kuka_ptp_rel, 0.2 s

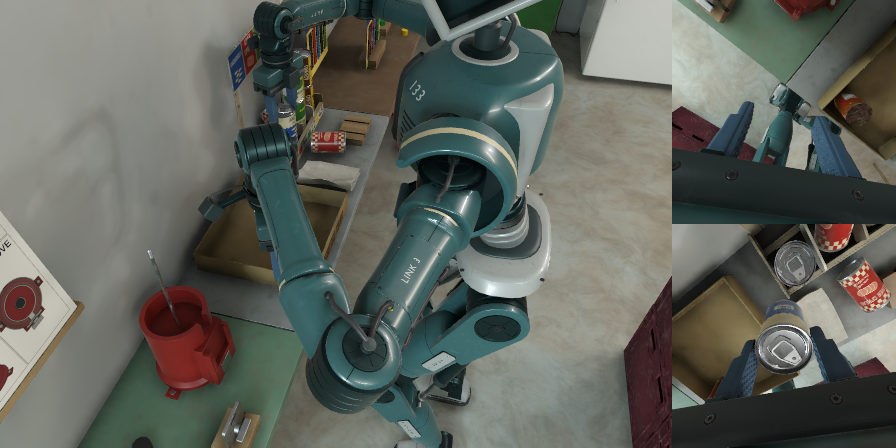R joints 85 40 -77 108 -90 100 -90, 432 -145 1000, 0 1 -100, -38 -93 -1, 53. L joints 90 80 -69 136 -76 104 -99, 294 297 1045, 1 0 -100, 40 -92 0, 61. Torso joints 394. Base. Camera 50 829 1692, 19 -68 -71, -97 -24 -3

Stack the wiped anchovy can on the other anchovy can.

R: PTP_REL {A1 1.21, A2 1.96, A3 0.77, A4 -5.94, A5 -0.12, A6 1.23, A7 0.36}
R: GRIP(42.0)
L: PTP_REL {A1 0.00, A2 0.05, A3 0.00, A4 0.01, A5 0.00, A6 -0.02, A7 -0.05}
